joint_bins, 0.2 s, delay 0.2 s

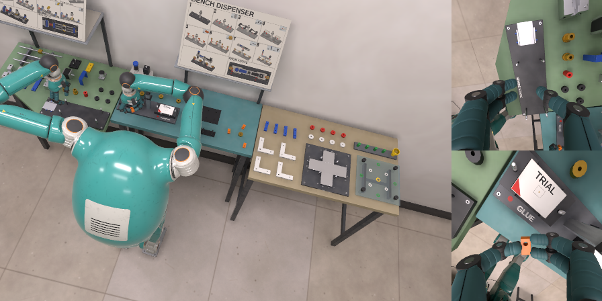R joints 118 22 -72 95 -89 94 -34, 395 108 861, 0 -2 -100, 68 -73 1, 11, tips 0 -15 129, 12 13 130, -12 12 130. L joints 111 128 -72 133 -67 89 21, 314 406 948, 1 0 -100, 98 -18 1, 30, tips 0 24 146, 12 -23 146, -12 -23 146. Torso joints 372. Base. Camera -600 -367 2462, 49 -1 -87, 21 -97 13

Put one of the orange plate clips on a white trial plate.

132 113 127 91 127 126 54 15 128 128 128 128 128 128 128 128 128 128 128 128 128 128 128 128 60 128 128 128 128 128 128 128 128 128 128 128 128 128
